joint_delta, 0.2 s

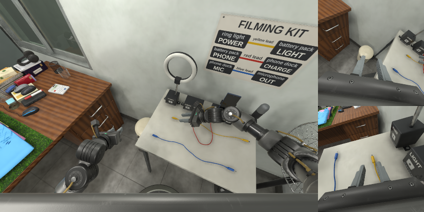R joints 34 36 -52 82 -42 -4 -143, 560 -146 55, 33 71 -63, 91 -42 0, 34. L joints -10 26 -31 133 23 -67 -159, 433 218 138, 74 -11 -66, -1 -99 15, 34. Torso joints 902. Base. Head 0 52. Camera 125 0 740, 61 0 -79, 0 -100 0

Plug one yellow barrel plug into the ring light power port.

R502477496474516491495500 L502504498499497500507500 B500500500
